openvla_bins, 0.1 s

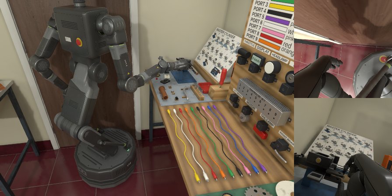R 290 -222 1418, 61 32 73, 73 -59 -35, 20, tips 16 21 107, 17 68 108, 7 43 71, -10 40 62, -21 39 57. L -610 130 1579, 39 92 10, 71 -23 -67, 96, tips 15 12 123, 21 -106 124, 4 -106 125, -13 -107 122, -28 -104 102. Base. Camera 1484, 0 -84 -54

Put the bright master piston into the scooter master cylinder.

128 128 128 128 128 128 56 128 132 128 128 128 128 128 128 128 128 128 128 128 128 128 128 128 128 128 128 128 255 128 128 128 128 128 128 128 128 128 128 128 128 128 128 128 128 128 128
